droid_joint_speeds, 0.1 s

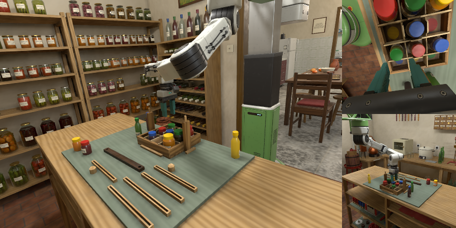R joints -19 70 110 126 -61 -87 -21, 518 -215 147, 1 -1 -100, 100 -1 1, 45. Torso joints 607. Base. Camera 1138 503 430, -63 -72 -29, -73 68 -9

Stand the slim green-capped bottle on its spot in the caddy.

[0.30, 0.19, -0.52, -0.31, -0.45, -0.15, 0.15, 0.60, 0.001, 0.000, 0.000, 0.00]
